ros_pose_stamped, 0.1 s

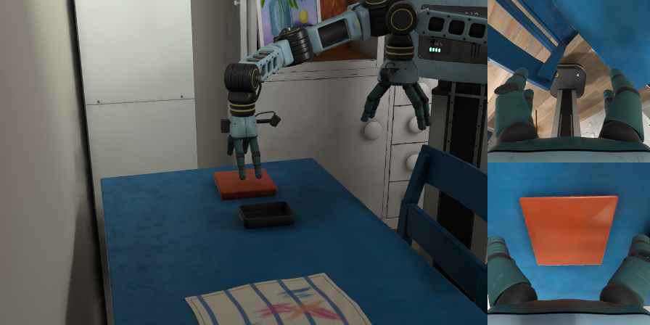R 597 -348 55, 0 0 -100, 71 70 0, 112, tips 19 -91 116, 19 90 116, -19 90 116, -19 -90 116. L 473 -17 194, 0 0 -100, 0 -100 0, 112, tips 19 66 131, 19 -66 131, -19 -66 131, -19 66 131. Camera 1789 467 570, -78 -53 -33, -56 83 -2
right_pose: {position: {x: 0.5967, y: -0.3476, z: 0.0547}, orientation: {x: -0.386, y: -0.922, z: 0.000, w: 0.001}}
right_gripper: {position: 0.1117}
right_thumb: {thumb_x: 0.0186, thumb_y: -0.0910, thumb_z: 0.1160}
right_index: {index_x: 0.0186, index_y: 0.0905, index_z: 0.1163}
right_middle: {middle_x: -0.0186, middle_y: 0.0905, middle_z: 0.1163}
right_ring: {ring_x: -0.0186, ring_y: -0.0904, ring_z: 0.1164}
left_pose: {position: {x: 0.4733, y: -0.0174, z: 0.1944}, orientation: {x: -1.000, y: 0.000, z: 0.001, w: 0.001}}
left_gripper: {position: 0.1117}
left_thumb: {thumb_x: 0.0186, thumb_y: 0.0661, thumb_z: 0.1310}
left_index: {index_x: 0.0186, index_y: -0.0661, index_z: 0.1311}
left_middle: {middle_x: -0.0186, middle_y: -0.0661, middle_z: 0.1310}
left_ring: {ring_x: -0.0186, ring_y: 0.0661, ring_z: 0.1310}

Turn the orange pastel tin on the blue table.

right_pose: {position: {x: 0.5968, y: -0.3472, z: 0.0225}, orientation: {x: -0.386, y: -0.922, z: -0.001, w: -0.001}}
right_thumb: {thumb_x: 0.0186, thumb_y: -0.0900, thumb_z: 0.1160}
right_index: {index_x: 0.0186, index_y: 0.0895, index_z: 0.1163}
right_middle: {middle_x: -0.0186, middle_y: 0.0895, middle_z: 0.1163}
right_ring: {ring_x: -0.0186, ring_y: -0.0894, ring_z: 0.1164}
left_pose: {position: {x: 0.4733, y: -0.0176, z: 0.1944}, orientation: {x: -1.000, y: 0.000, z: 0.001, w: 0.001}}
